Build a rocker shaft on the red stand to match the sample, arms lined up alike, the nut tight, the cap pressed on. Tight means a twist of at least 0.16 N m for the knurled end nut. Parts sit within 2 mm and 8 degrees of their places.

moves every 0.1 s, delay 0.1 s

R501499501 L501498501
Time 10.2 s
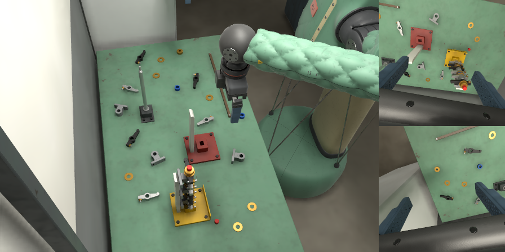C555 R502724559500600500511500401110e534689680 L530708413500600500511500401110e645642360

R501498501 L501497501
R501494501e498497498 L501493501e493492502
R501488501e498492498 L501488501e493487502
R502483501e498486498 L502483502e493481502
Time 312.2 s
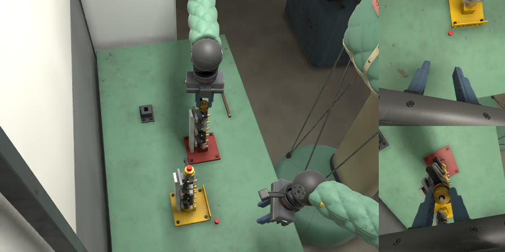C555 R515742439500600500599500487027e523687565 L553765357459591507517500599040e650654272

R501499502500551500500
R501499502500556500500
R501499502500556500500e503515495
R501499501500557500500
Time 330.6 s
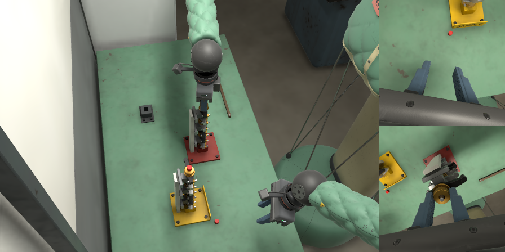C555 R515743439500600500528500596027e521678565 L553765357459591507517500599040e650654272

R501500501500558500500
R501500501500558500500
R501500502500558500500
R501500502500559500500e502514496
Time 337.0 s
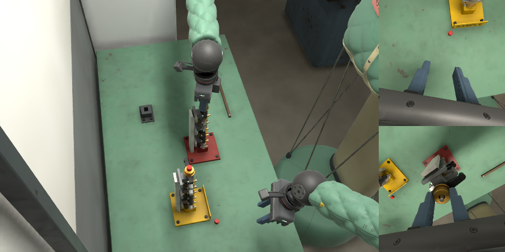C555 R515743439500600500539500592027e521678565 L553765357459591507517500599040e650654272

R501499501500558500500e501513496
R501499502500559500500
R501499502500559500500
R501499501500558500500e502514497
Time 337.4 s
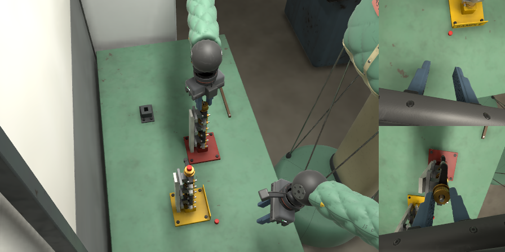C555 R515743439500600500595500532027e522683566 L553765357459591507517500599040e650654272

R501499501500558500500
R501499501500559500500
R501499501500558500500e502514496
R501499501500558500500
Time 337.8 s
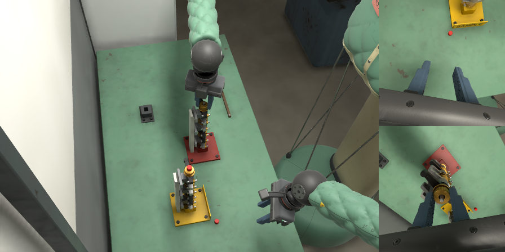C555 R515743439500600500592500460027e523687565 L553765357459591507517500599040e650654272

R501499501500558500500
R501499502500559500500
R501499502500558500500e503514494
R501499501500558501500
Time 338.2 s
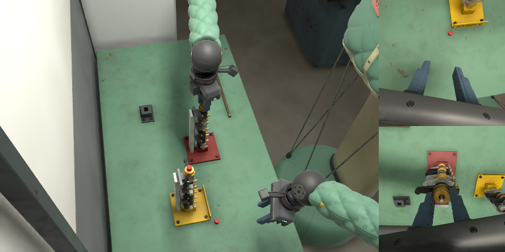C555 R515743439500600500522500403027e525694565 L553765357459591507517500599040e650654272

R501499501500558500500
R501499501500557500500
R501499501500559500500e505519493
R501499501500559500500
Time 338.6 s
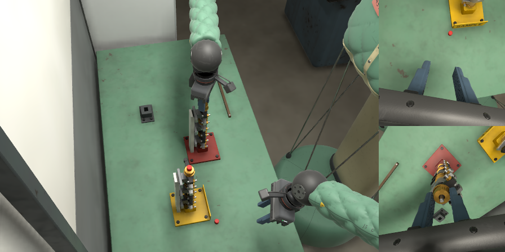C555 R515743439500600500443500418027e527702564 L553765357459591507517500599040e650654272

R501499501500556500500
R501499501500548500500e504515493
R501499501500534500500
R501499502500519500500
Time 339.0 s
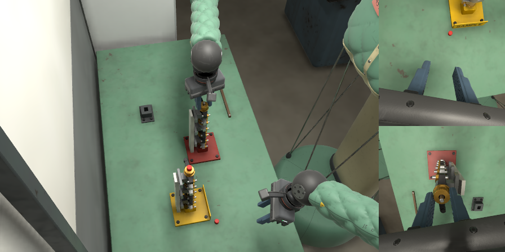C555 R515743439500600500405500468027e529707563 L553765357459591507517500599040e650654272

hold
hold
R501499501500486500510
R501499501500471500500
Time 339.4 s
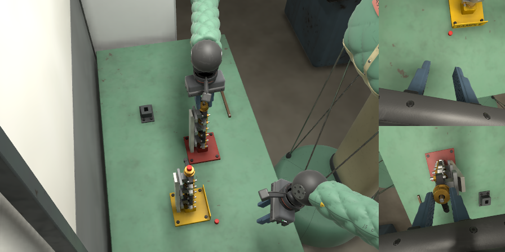C555 R515743439500600500403500476027e530708563 L553765357459591507517500599040e650654272

R501498501500457500500e493485498
R501498502500449500500
R501498501500443500500
R501499501500443500500e493483498
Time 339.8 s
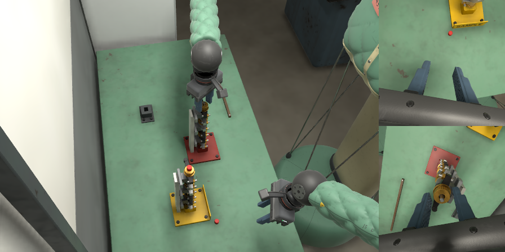C555 R515743439500600500445500417037e527701564 L553765357459591507517500599040e650654272

R501498501500442500500
R501498501500443500500
R501499501500443500500e494484497
R500498501500443500500
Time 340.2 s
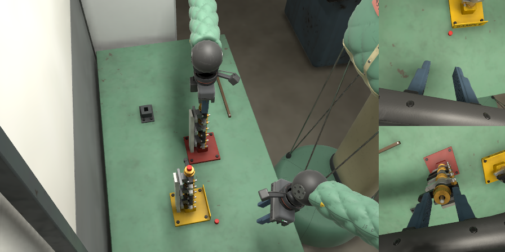C555 R515743439500600500524500403037e525694565 L553765357459591507517500599040e650654272

R501498502500443500500
R501498502500443500500
R501499502500443500500e496488497
R501498501500443500500
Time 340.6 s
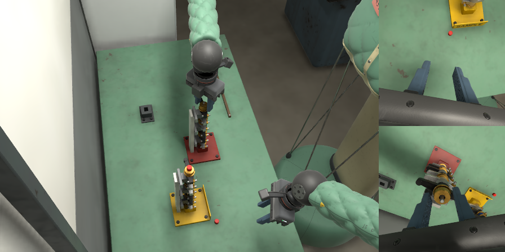C555 R515743439500600500588500452037e523688565 L553765357459591507517500599040e650654272

R501498501500442500500
R501499501500443500500e496488497
R501499501500442500500
R501498501500442500500
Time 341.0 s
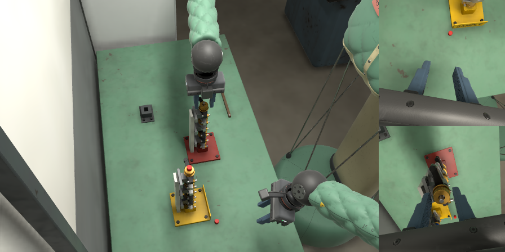C555 R515743439500600500595500532037e522682565 L553765357459591507517500599040e650654272

R501498501500442500500e496488494
R501498501500443500500
R501499502500442500500
R501499502500443500500
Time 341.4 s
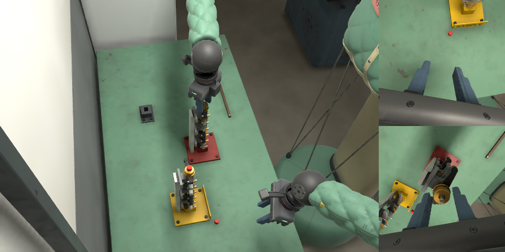C555 R515743439500600500550500587037e521678565 L553765357459591507517500599040e650654272

R501499501500444500500e497491496
R501498501500453500500
R500498501500465500492
R501499501500491500500
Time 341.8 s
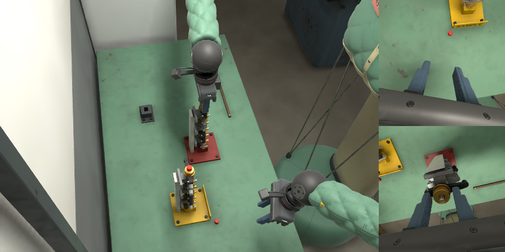C555 R515743439500600500474500597031e520674565 L553765357459591507517500599040e650654272

R501499501500517500492
R501499502500538500500e500507497
R501499502499549500492
R501499501500554500500
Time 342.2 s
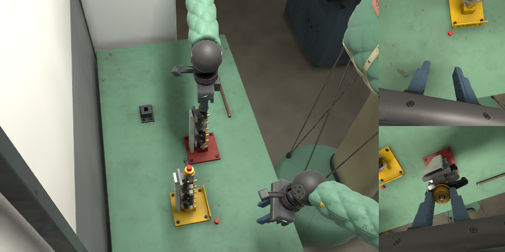C555 R515743439500600500517500598027e521676565 L553765357459591507517500599040e650654272

R501499501500554500492
R501499501500554500500e501511496
R501499501500554500500
R501499501500554500500
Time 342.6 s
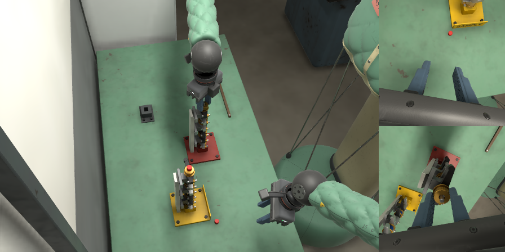C555 R515743439500600500575500566027e521680565 L553765357459591507517500599040e650654272

R501499501500554501500
R501499502500554501500e502513497
R501499502500554500500
R501499501500554500500
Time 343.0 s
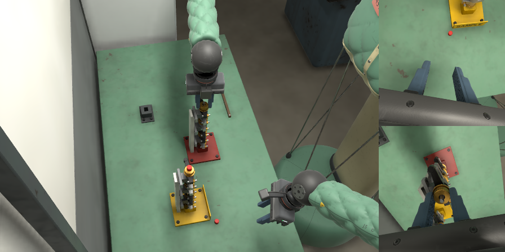C555 R515743439500600500599500484027e523686566 L553765357459591507517500599040e650654272

R501499501500552500500e502513496
R501499501500544500500
R501499501500536500500
R501499501500530501500
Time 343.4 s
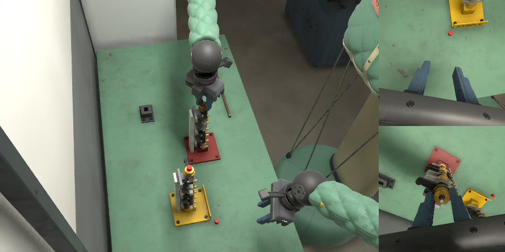C555 R515743439500600500570500428027e524690565 L553765357459591507517500599040e650654272

R501499501500528501500
R501499502500528500500e501507497
R501499502500528500500
R501499501500529500500
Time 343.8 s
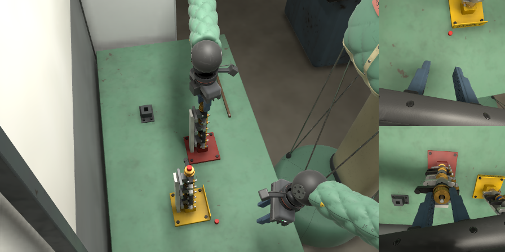C555 R515743439500600500535500406027e525693565 L553765357459591507517500599040e650654272

R501499501500529500500
R501499501500529500500
R501499502500528500500e501507495
R501499501500528500500
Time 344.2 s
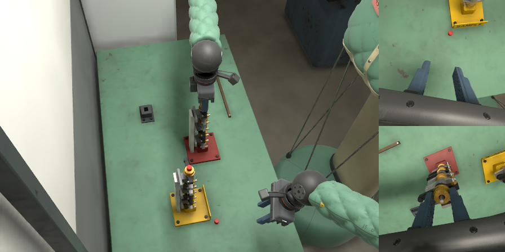C555 R515743439500600500494500400027e526697565 L553765357459591507517500599040e650654272

R501499501500528500500
R501499501500528500500
R501499501500498500500
hold
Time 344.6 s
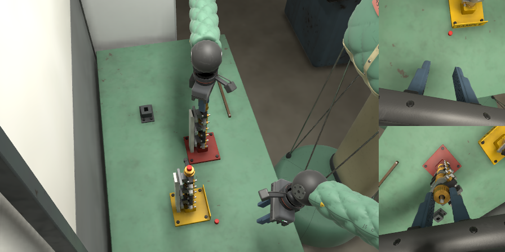C555 R515743439500600500463500407027e527699565 L553765357459591507517500599040e650654272

hold
hold
hold
R501499502500503500500
R501499502500507500500
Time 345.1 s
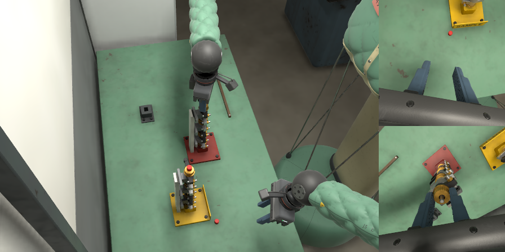C555 R515743439500600500475500403027e527699565 L553765357459591507517500599040e650654272

R501499501500509500500
R501499501500509500500
R501499501500510500500
R501499501500510500500
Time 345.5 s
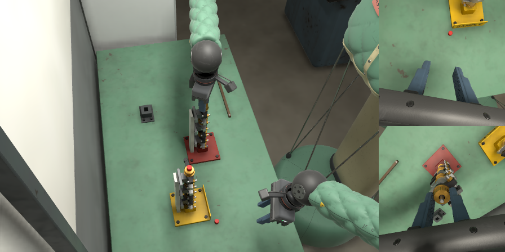C555 R515743439500600500464500407027e527700565 L553765357459591507517500599040e650654272

R501499501500508500500e499500496
R501499501500505500500
R501499502500504500500
R501498502500504500500
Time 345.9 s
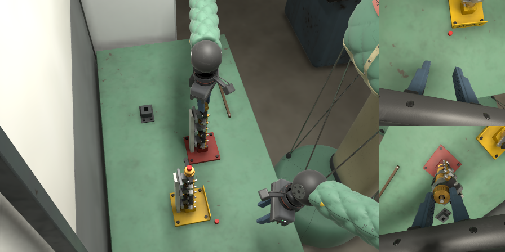C555 R515743439500600500455500411027e527700565 L553765357459591507517500599040e650654272

R501498501500504500500
R501499501500504500500
R501499502500499500500
hold
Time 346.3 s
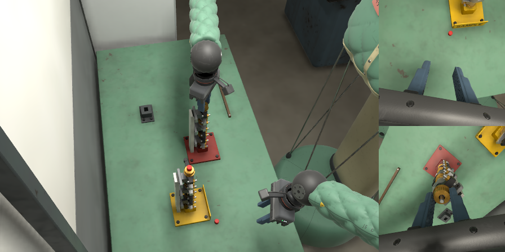C555 R515743439500600500451500413027e527700564 L553765357459591507517500599040e650654272

hold
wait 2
R501499501500500500515
hold
hold
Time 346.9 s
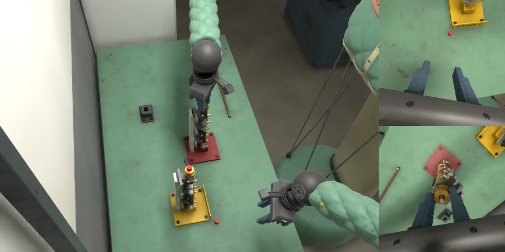C555 R515743439501600500453500412027e527700565 L553765357459591507517500599040e650654272

hold
R501495501 L500499502500500500491
R501485501 L496501503500499499500
R501477502500496500500e497496496 L490506505499497496500e473506505
